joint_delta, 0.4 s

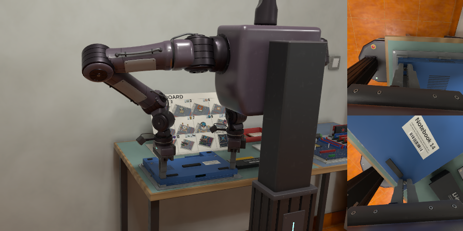R joints 73 13 -114 118 -73 -28 136, 232 -24 44, 0 0 -100, 85 -53 0, 7. L joints 75 79 -122 133 -53 -32 42, 232 276 43, 1 0 -100, 100 -4 1, 8. Torso joints 803. Base. Camera -911 690 570, 90 -36 -24, -36 -93 2

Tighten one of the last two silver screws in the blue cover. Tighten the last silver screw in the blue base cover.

R499501499500503498498515 L500502500501500501500515 B500500500
